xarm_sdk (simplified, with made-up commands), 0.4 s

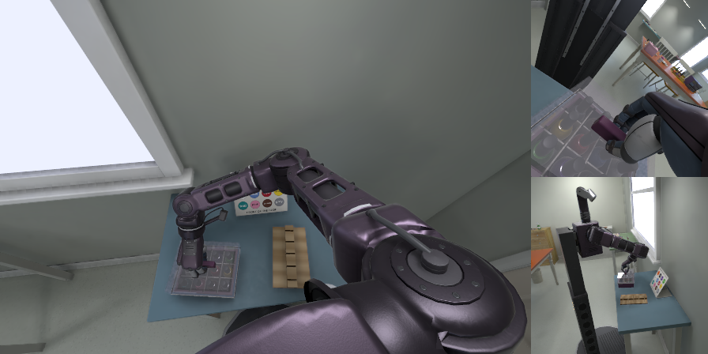R 331 54 110, -2 1 -100, -87 50 2, 10, tips 13 28 104, 20 50 105, 5 50 105, -9 35 48, -18 35 43. Base. Camera 118 -35 719, 54 -27 -80, -46 -89 0
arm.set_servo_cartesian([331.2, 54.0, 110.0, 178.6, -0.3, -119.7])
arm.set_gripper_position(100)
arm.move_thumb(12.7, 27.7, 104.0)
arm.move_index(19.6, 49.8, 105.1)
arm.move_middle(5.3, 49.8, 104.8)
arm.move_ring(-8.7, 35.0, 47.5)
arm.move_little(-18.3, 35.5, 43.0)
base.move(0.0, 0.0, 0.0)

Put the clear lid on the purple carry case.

arm.set_servo_cartesian([331.2, 54.2, 101.6, 178.7, -0.2, -119.7])
arm.set_gripper_position(0)
arm.move_thumb(13.8, 40.2, 99.8)
arm.move_index(18.6, 43.3, 102.9)
arm.move_middle(4.4, 43.4, 101.8)
arm.move_ring(-8.8, 35.2, 47.3)
arm.move_little(-18.1, 35.5, 43.0)
base.move(0.1, 0.1, 0.0)
